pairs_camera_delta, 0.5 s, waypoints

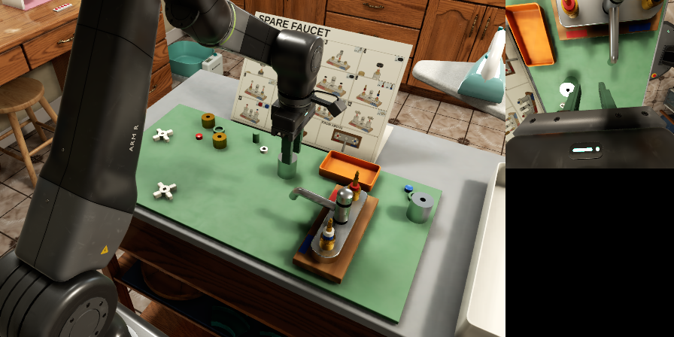R 82 -34 912, 0 75 66, -49 57 -66, 33. Base. Camera 715, 0 -75 -66

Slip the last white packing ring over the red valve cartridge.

position x=-49 y=-37 z=+158 rotation rx=+0.4 ry=-0.1 rz=+0.0 | base forward=+0 left=+0 turn_left=+0.0
